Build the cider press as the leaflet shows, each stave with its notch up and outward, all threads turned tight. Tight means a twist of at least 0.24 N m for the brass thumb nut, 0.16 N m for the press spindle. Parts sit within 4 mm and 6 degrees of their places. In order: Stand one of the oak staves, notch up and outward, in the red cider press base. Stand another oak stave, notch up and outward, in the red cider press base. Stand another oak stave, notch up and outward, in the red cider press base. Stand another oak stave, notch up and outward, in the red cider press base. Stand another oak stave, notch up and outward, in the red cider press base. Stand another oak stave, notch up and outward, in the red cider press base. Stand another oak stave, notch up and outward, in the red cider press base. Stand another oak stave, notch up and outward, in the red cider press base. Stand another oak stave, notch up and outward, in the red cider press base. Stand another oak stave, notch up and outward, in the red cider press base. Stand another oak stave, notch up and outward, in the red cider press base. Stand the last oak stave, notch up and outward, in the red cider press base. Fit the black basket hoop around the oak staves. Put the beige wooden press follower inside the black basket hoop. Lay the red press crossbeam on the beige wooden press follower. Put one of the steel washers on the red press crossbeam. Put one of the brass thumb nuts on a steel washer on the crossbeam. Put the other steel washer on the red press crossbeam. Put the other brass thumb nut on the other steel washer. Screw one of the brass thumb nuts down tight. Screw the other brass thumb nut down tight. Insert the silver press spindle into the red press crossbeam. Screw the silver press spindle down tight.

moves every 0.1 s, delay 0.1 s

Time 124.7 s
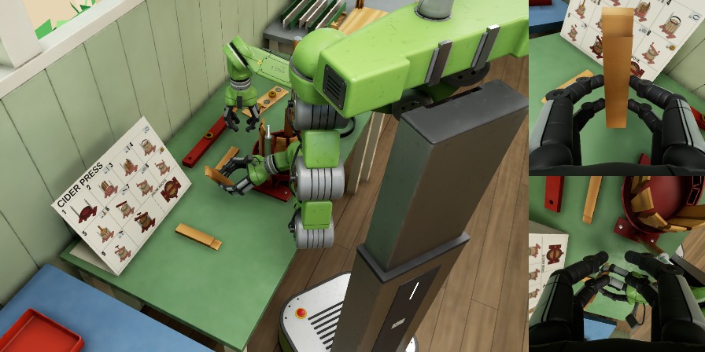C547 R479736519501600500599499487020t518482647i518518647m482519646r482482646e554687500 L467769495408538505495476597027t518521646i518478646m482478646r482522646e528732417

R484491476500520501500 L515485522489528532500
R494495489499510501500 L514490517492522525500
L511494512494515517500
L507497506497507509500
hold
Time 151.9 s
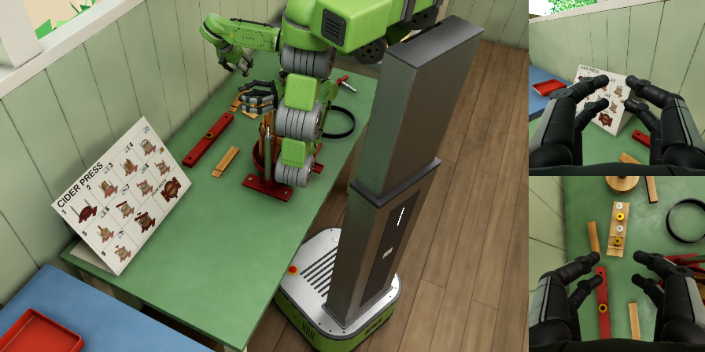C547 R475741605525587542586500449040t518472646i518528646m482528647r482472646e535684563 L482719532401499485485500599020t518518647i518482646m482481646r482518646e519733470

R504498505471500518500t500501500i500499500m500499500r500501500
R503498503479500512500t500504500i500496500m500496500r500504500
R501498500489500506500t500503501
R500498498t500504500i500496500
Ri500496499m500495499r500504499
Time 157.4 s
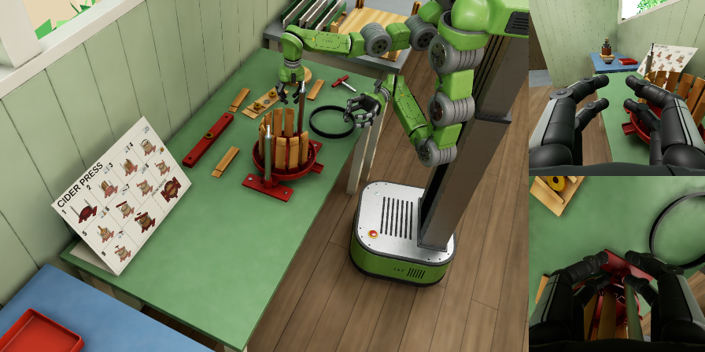C547 R523773602500600500599500511020t518482647i518518647m482518647r482482647e598721618 L572752547431499428428500569020t518518647i518482646m482481646r482518646e639765520

hold
hold
hold
R493495503 L497503508502501498500t500503500i500497500m500497500r500503500
R482490505 L491506518504502496500t500509500i500491500m500492500r500509500
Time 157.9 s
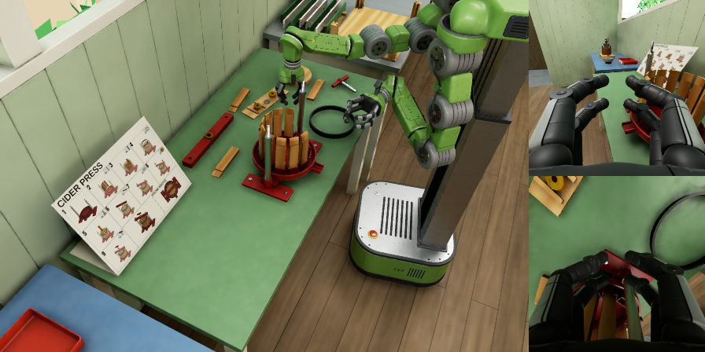C547 R523774602500600500599500511020t518482647i518518647m482518647r482482647e597722618 L572752547431499428428500569020t518518647i518482646m482481646r482518646e639766520

R469484508 L484512531506502493500t500511500i500489500m500490500r500511500
R460480511 L478517542509503490500t500508500m500492500
R464480510 L475521549512504488500
R475485507 L476525552513504487500
R489491504 L478529553514504486500
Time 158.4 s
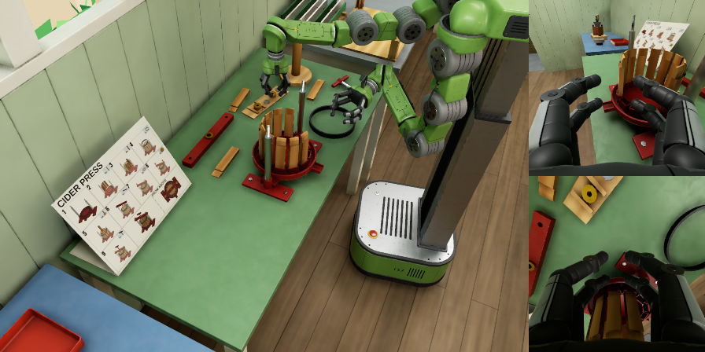C547 R507766606501600500599499511020t518482647i518518647m482518647r482482647e582707619 L562761565429519432431501572042t518529647i518471646m482471647r482529647e634768538

R498495502 L480532553516503486500
L483533555517502486500
L484533556518501485500
L486531556520499485500
L489527557521497484500
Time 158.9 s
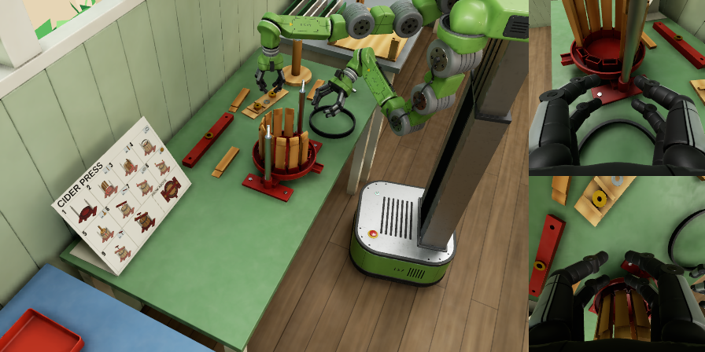C547 R503764607500600500599500511020t518482647i518518647m482518647r482482647e580702619 L551779594437553444433498574043t518530647i518470646m482471647r482530647e623763561

L493522559523495483500
L496518561524494482500
L500515562525491481500
L503513563526488480500
L506511561526486480500
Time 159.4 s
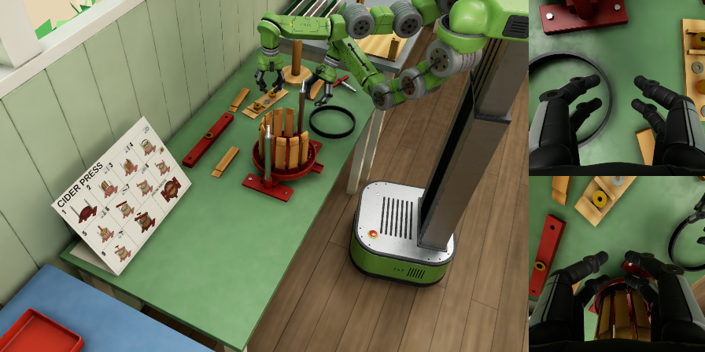C547 R503764607500600500599500511020t518482647i518518647m482518647r482482647e580703619 L548792627464587467423493563043t518530647i518470646m482471647r482530647e608750582

L508509557525485480500
L508506545520487483500
R502499499 L506503530514491488500
L504502515508495494500
L503501504504498498500
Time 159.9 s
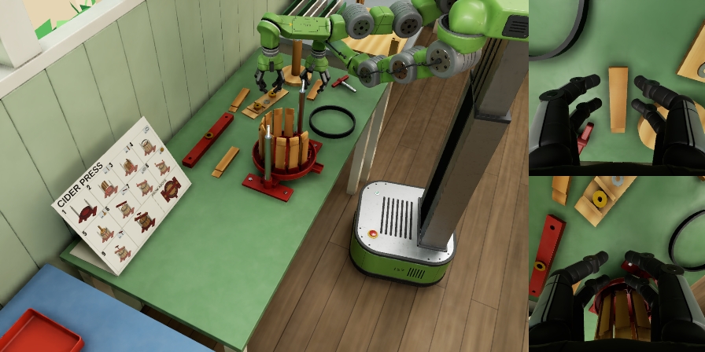C547 R503764607500600500599500511020t518482647i518518647m482518647r482482647e580703619 L551797654498600496409500541043t518530647i518470646m482471647r482530647e596735592

L502500499
hold
hold
hold
L500500498
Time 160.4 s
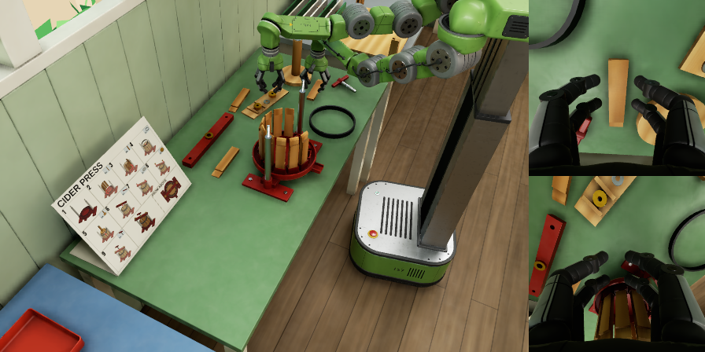C547 R503764607500600500599500511020t518482647i518518647m482518647r482482647e580703619 L552797655500600500408500540043t518530647i518470646m482471647r482530647e596735592

R502499499 L500500497
L500500497
hold
hold
hold
L501504500
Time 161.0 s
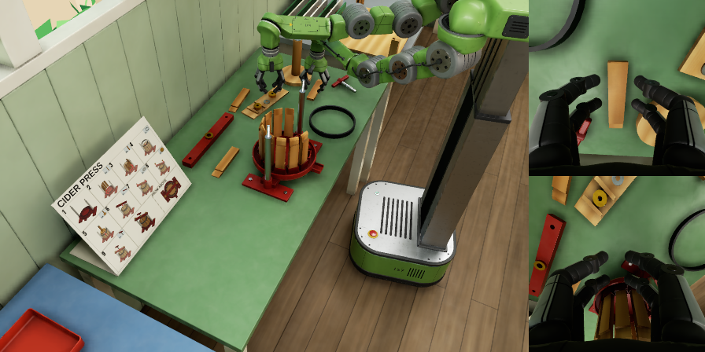C547 R503764607500600500599500511020t518482647i518518647m482518647r482482647e580703619 L551797655500600500408500540043t518530647i518470646m482471647r482530647e596736591

L501509500
L501515500
L501518500t500497500i500503500m500503500r500497500
L501516500t500495500i500505500m500505500r500495500
L501510499t500495500
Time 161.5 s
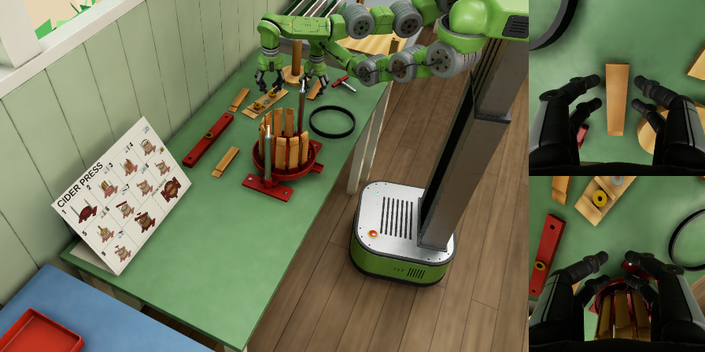C547 R503764607500600500599500511020t518482647i518518647m482518647r482482647e580703619 L551804655500600499408500540042t518529647i518471646m482471647r482529647e595735592

L501504499t500495500i500505500m500505500r500495500
L501502499t500495500i500505500m500505500r500495500
Lt500499500i500501500m500501500r500499500
Lt500496498i500506498m500506498r500494498
Lt500492497i500511496m500511496r500489496
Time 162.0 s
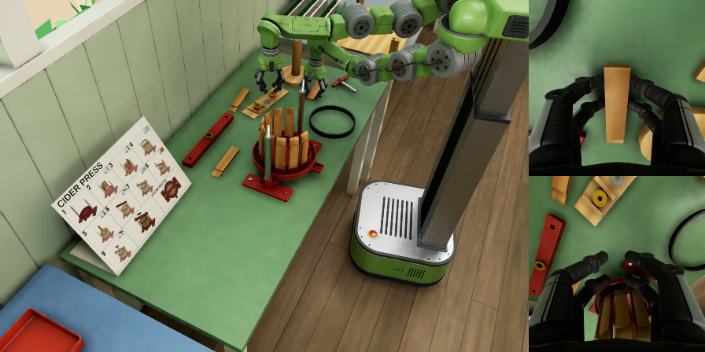C547 R503764607500600500599500511020t518482647i518518647m482518647r482482647e580703619 L551807655500600500408500540029t518522646i518477646m482477646r482522646e595734592

Lt500491497i500513496m500514496r500487496
Lm500513496
hold
hold
Li500511497m500512497
hold
hold
L501498499
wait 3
R505495491500504500500 L502491497500500501500
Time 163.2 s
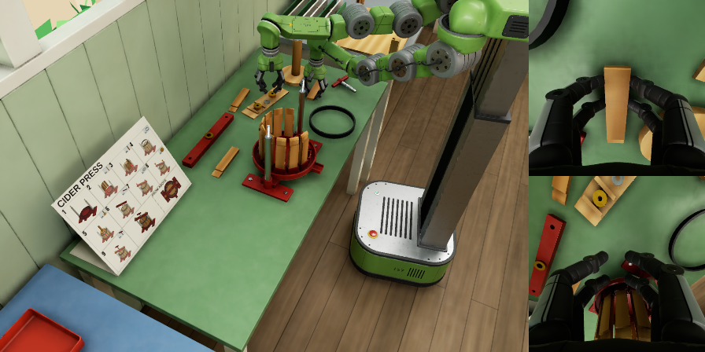C547 R503764607500600500599500511020t518482647i518518647m482518647r482482647e580703619 L551807655500600500408500540027t518522646i518478646m482478646r482522646e595734592

R507490481500508500500 L503482494500497502500
R511483466501515500500 L508474483498490506500
R515477453501521500500 L514472468496482511500
R520475446501525499500 L520476454496473517500
R522475445501528499500 L524481446497467522500
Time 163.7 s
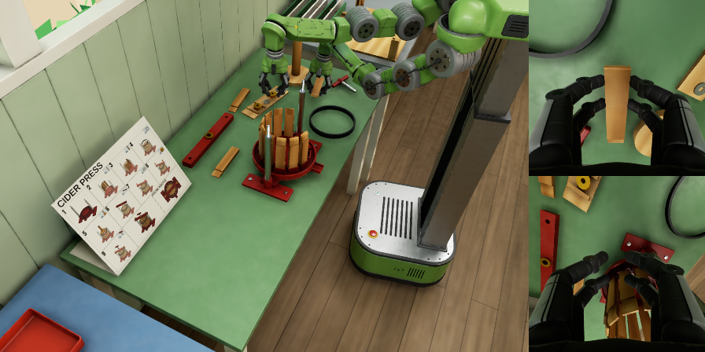C547 R508756591500600501599500485020t518482647i518518647m482518647r482482647e582702612 L555796646488599496403489522027t518522646i518478646m482478646r482522646e602744586

R524478446501532500500 L525485442498465524500
R527481448501535500500 L524486442500466525500
R529483450502539500500 L524487442503467527500
R530484452502542500500 L523487442505468528500
R530483457501544501500 L518487441508469530500
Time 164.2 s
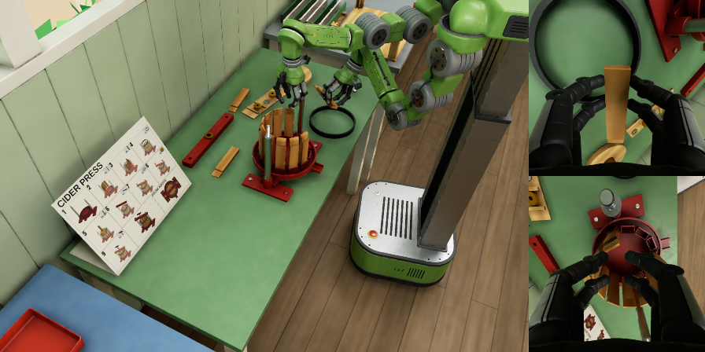C547 R521746562501600503570502428021t518482647i518518647m482518647r482482647e587699596 L567787615452585480423448463027t518522646i518478646m482478646r482522646e622762564

R529482463501544501500 L511487441510471531500
R527482469500544501500e512489484 L499487441512473532500e511505473
R525481474500545501500e513483488 L487487441514475533500e515505449
R524484480500545501500e513485491 L480488441517479535500e516500446
R523485483500545502500 L477487441519481536500
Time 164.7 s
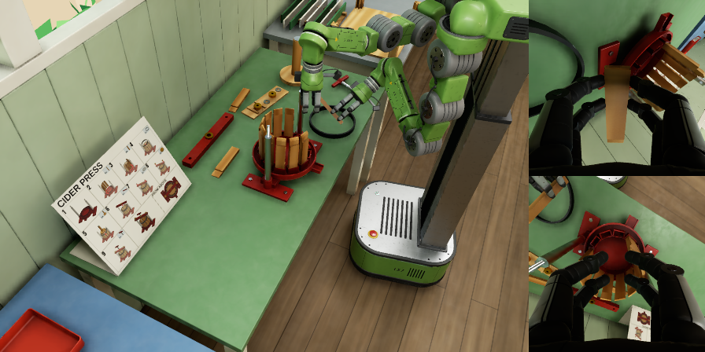C547 R535736544501600504494504400021t518482647i518518647m482518647r482482647e594695586 L566779582424555466488436424027t518522646i518478646m482478646r482522646e634769537

R522490487500545501500 L477487442520484537500
R519492490499544501500 L477486443521487537500
R517497493498543501500 L477487444521491536500
R515500495498540501500e513496503 L479488449520494534500e521492482
R512501497499530501500e511492504 L485492462515497526500e530491491
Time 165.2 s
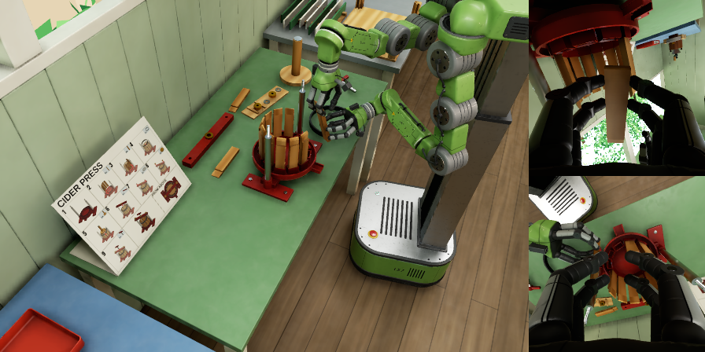C547 R545733537501600501423501436021t518482647i518518647m482518647r482482647e600697583 L552771551410515458539480410027t518522646i518478646m482478646r482522646e647765513

R508500499499520501500e506498502 L491495475510500517500e516493497
R504500500499510500500 L496498488505500509500
hold
R501499501
hold
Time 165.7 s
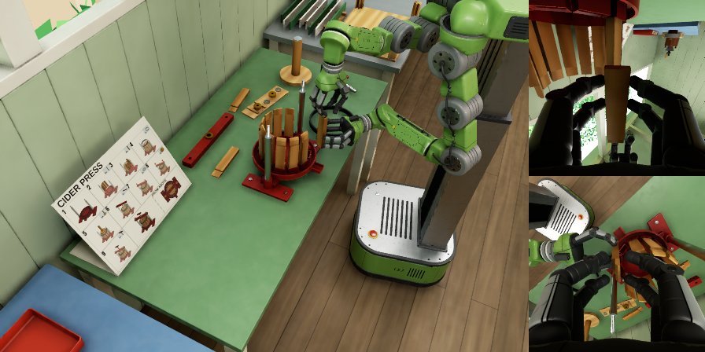C547 R548733536500600500409500458021t518482647i518518647m482518647r482482647e603695584 L548769542410501457543500410027t518522646i518478646m482478646r482522646e656762511

hold
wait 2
L501499502
R501499502
L501499502
Lm500513496r500489497
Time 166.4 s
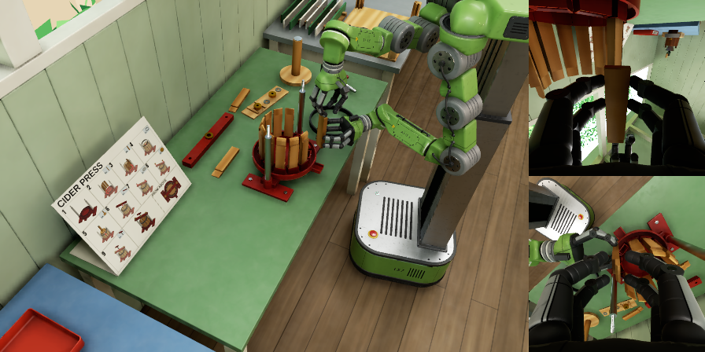C547 R548733536500600500409500458021t518482647i518518647m482518647r482482647e603695584 L548769542410501457543500410027t518522646i518478646m482478646r482522646e656762511

hold
hold
R501504501
R501510501501500500500
R501514501e500507500
R500514501t500503500i500497500m500497500r500503500e501506501
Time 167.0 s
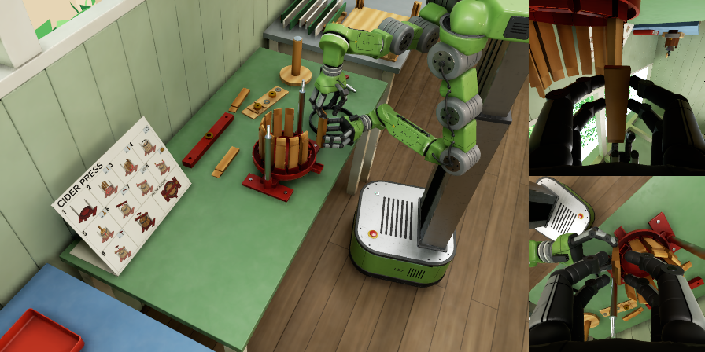C547 R548736537501600501409501458021t518482647i518518647m482518647r482482647e603697584 L548769542410501457543500410027t518522646i518478646m482479646r482522646e656762511

R501511501500499500500t500505500i500495500m500495500r500505500
R501506501t500505500m500495500
Rt500505500i500495500m500494500r500505500
Rt500505500i500495500m500494500r500505500
Rt500505500i500495500m500494500r500505500
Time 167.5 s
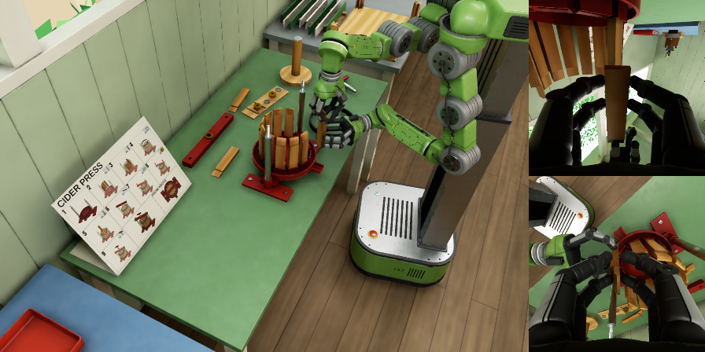C547 R547740536501600501410501457009t518488647i518513647m482512647r482487647e603699584 L548769542410501457543500410027t518522646i518478646m482479646r482522646e656762511

Rt500505500i500495500m500494500r500505500
Rt500505500i500495500m500499500r500500499
Rt500504500i500495500m500500499r500500499 Lt500494499i500508498m500510497r500491498
R502499501t500502499i500496498m500492497r500507498 Lt500498499i500503499m500503499r500497499
R502498501t500505496i500491495m500487494r500512495 Lt500501500i500499500m500499500r500501500
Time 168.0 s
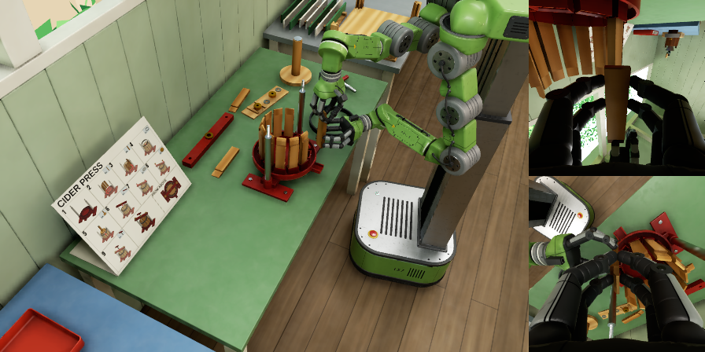C547 R547740536501600501410501457000t518494647i518508647m482510647r482488647e603699584 L548769542410501457543500410028t518522646i518478646m482478646r482522646e656762511

Rt500502498i500496497m500492497r500508498 Lt500501500i500499500m500499500r500501500
Lt500502500i500498500m500498500r500502500
Lt500502500i500498500m500498500r500502500
Lt500505500i500495500m500494500r500505500
hold
Li500496500r500504500
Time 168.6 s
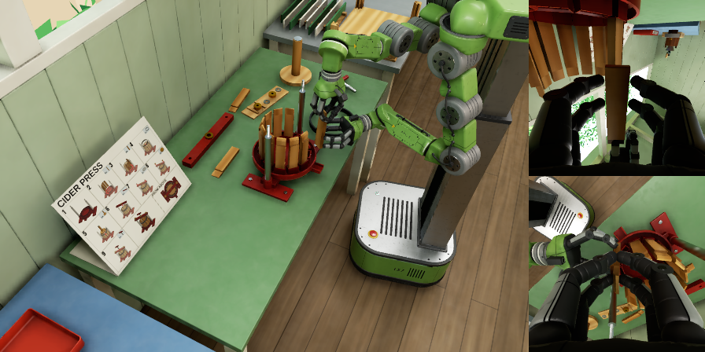C547 R547740537501600501410501457000t518494646i518507646m482509647r482489647e603699584 L548769542410501457543500410035t518526646i518475646m482475647r482525646e656762511

L502498501t500502500
hold
L501499501
hold
hold
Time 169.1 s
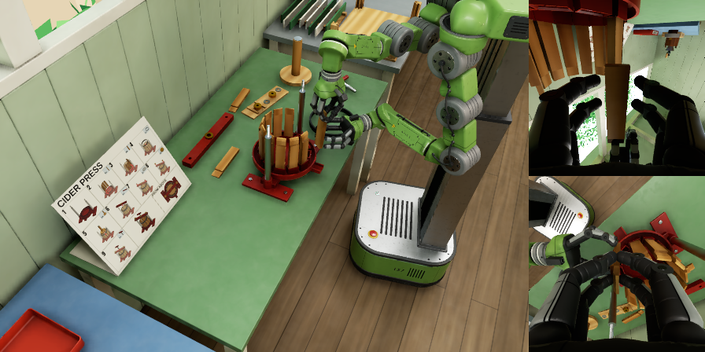C547 R547740537501600501410501457000t518494646i518507646m482509647r482489647e603699584 L549769542410501457543500410042t518529646i518471646m482471647r482529646e656762511

hold
L507499503
L514499506
L522499510
R501500502 L527499513
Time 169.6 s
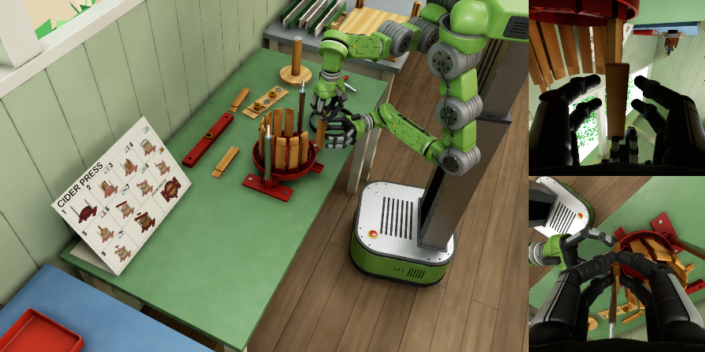C547 R547740537501600501410501457000t518494646i518507646m482509647r482489647e603699584 L551769543410501457543500410042t518530646i518471646m482471647r482529646e655762509

R497502508500497500500 L524499512
R492505516500494500500 L516499509
R486511528501488499500 L508500505
R481516537501483499500
R479517540501483498500
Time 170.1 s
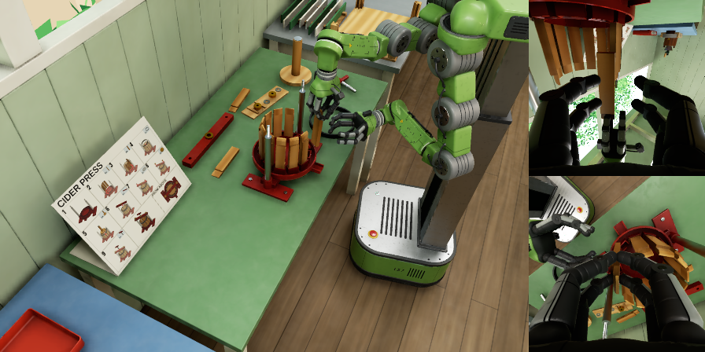C547 R544743543501600502415502448000t518494646i518507646m482509647r482489647e602700588 L561769548409501458542500409043t518530646i518471646m482471647r482529646e648762504

R480515537501484499500
R485511528501487499500 L502499500
R491507519501491499500
R494504512501495500500
R497502508500497500500
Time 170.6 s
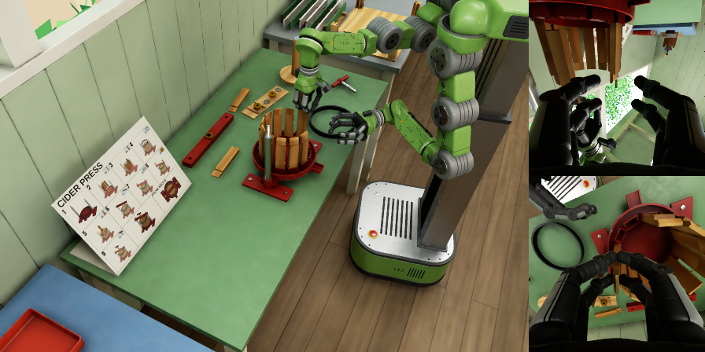C547 R534750560504600503431505428000t518494646i518507646m482509647r482489647e597702596 L561769548410501457543500410043t518530646i518471646m482471647r482529646e647761504

hold
R501500502
hold
hold
hold
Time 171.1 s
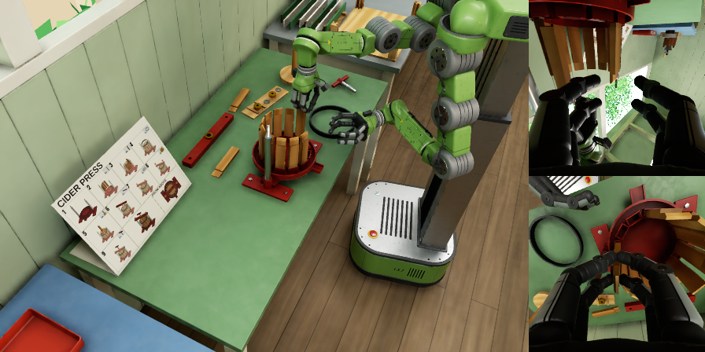C547 R533751562504600504433505426000t518494646i518507646m482509647r482489647e597703597 L561769548410501457543500410043t518530646i518471646m482471647r482529646e647761504

R501499501
R501501501
R501503501
R501505501501499500500
R501506501
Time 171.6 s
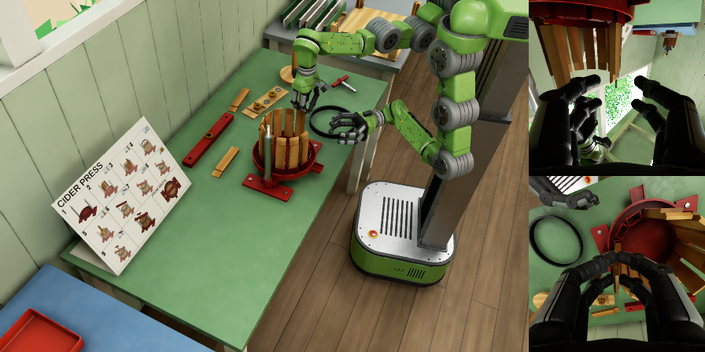C547 R533752562504600504433505426000t518494646i518507646m482509647r482489647e597703597 L561769548410501457543500410043t518530646i518471646m482471647r482529646e647761504

R501508501500500500500
R502508501
R502506501
hold
hold
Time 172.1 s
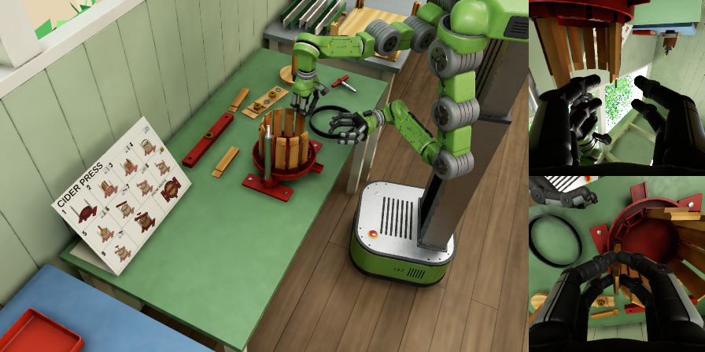C547 R533755562503600504433505426000t518494646i518507646m482509647r482489647e597705597 L561769548410501457543500410043t518530646i518471646m482471647r482529646e647761504

hold
R501502502
R501499502
R501495501
R501490501
R502489501
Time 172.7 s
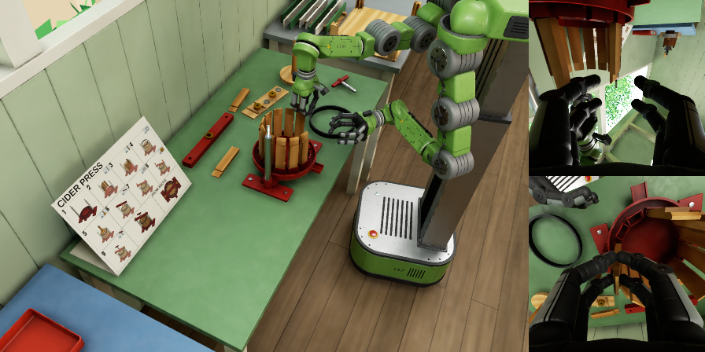C547 R533755562504600505433506426000t518494646i518507646m482509647r482489647e597705597 L561769548410501457543500410043t518530646i518471646m482471647r482529646e648762504

R502492501r500507497
hold
hold
hold
hold
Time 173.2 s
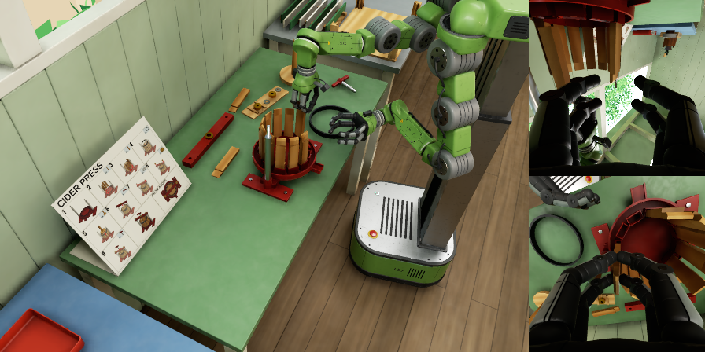C547 R533752562504600504433506426000t518494646i518507646m482509647r482489647e597703597 L561769548410501457543500410043t518530646i518471646m482471647r482529646e647761504

hold
hold
hold
hold
hold
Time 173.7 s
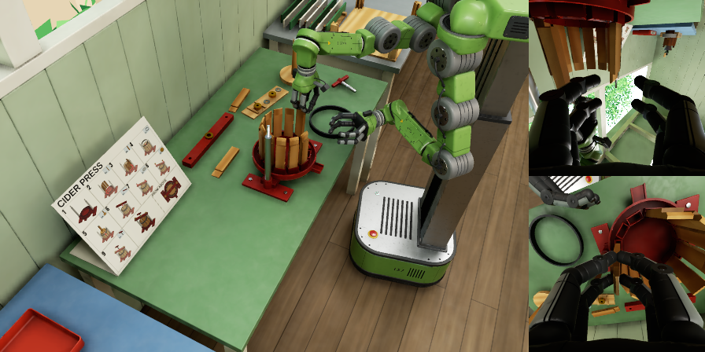C547 R533752562504600504433506426000t518494646i518507646m482509647r482489647e597703597 L561769548410501457543500410043t518530646i518471646m482471647r482529646e647761504

hold
hold
hold
hold
hold
hold
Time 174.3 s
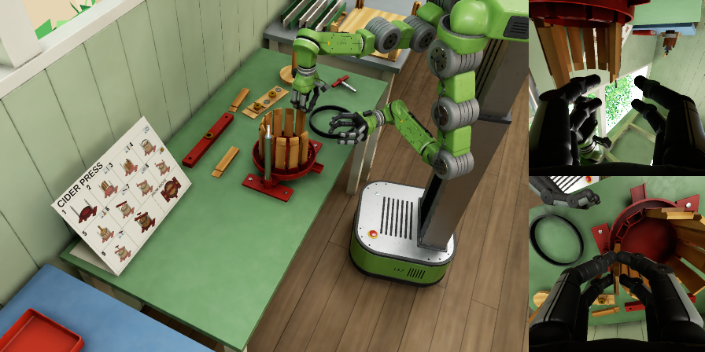C547 R533752562504600504433506426000t518494646i518507646m482509647r482489647e597703597 L561769548410501457543500410043t518530646i518471646m482471647r482529646e647761504

hold
R502501500
R502503499
R502505499500501501500e500502499
R501507500e500503499
R502509501
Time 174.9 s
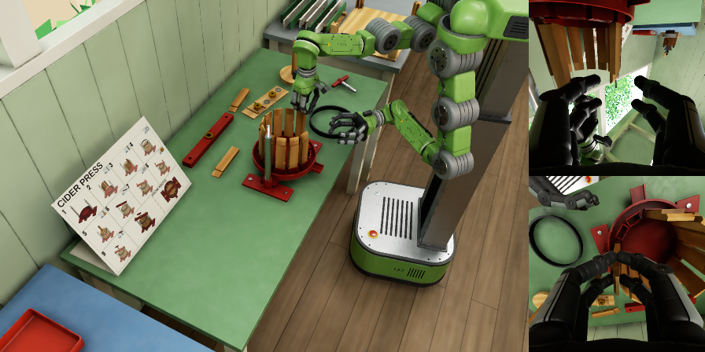C547 R533753561504600504433506426000t518494646i518507646m482509647r482489647e597704596 L561769548410501457543500410043t518530646i518471646m482471647r482529646e647761504

R502508501
R501506501
R501506501
R501506501
hold
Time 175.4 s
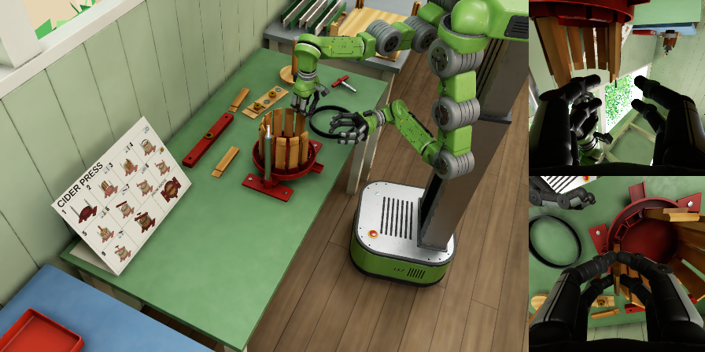C547 R533755561502600504433505426000t518494646i518507646m482509647r482490646e597706596 L561768548410500457543500410043t518530646i518471646m482471647r482529646e648761504

hold
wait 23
R502503502
R502501502
R501496501
R501492501
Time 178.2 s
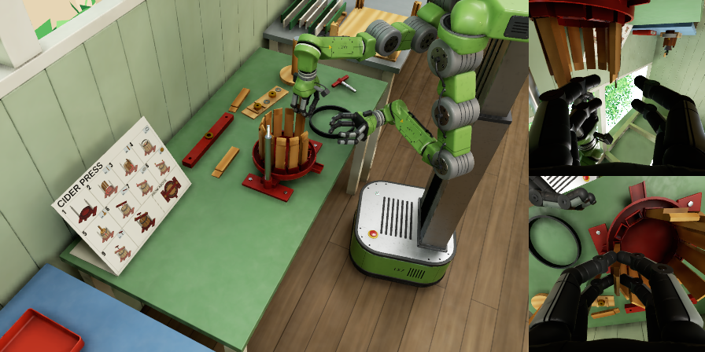C547 R533755561503600505433505426000t518494646i518507646m482510647r482490646e597705596 L561769548410501457543500410043t518530646i518471646m482471647r482529646e648761504

R502490501
R502492501
hold
hold
R501499501
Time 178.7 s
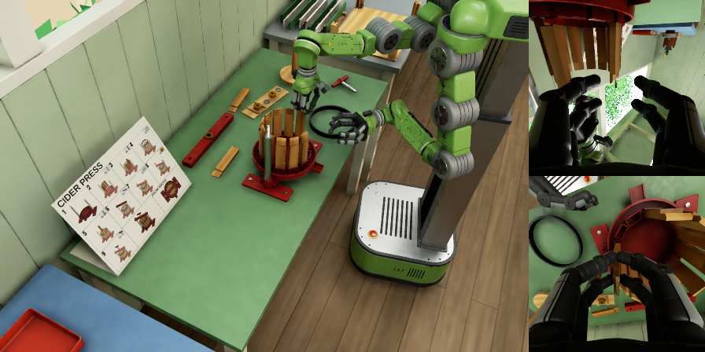C547 R533752561503600504433505426000t518494646i518507646m482510647r482489647e597703596 L561768548410501457543500410043t518530646i518471646m482471647r482529646e647761504

hold
hold
hold
R502500501
R502501501
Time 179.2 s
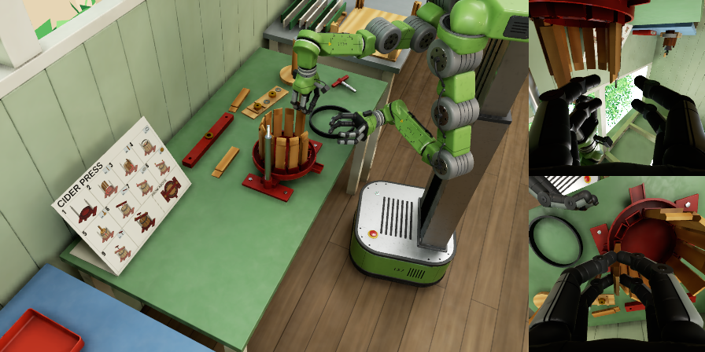C547 R533752561503600504433505426000t518494646i518507646m482510647r482489647e597703596 L561769548410501457543500410043t518530646i518471646m482471647r482529646e647761504

R502502501
R502504501
R502507501
R502509501
R502507501500500501500
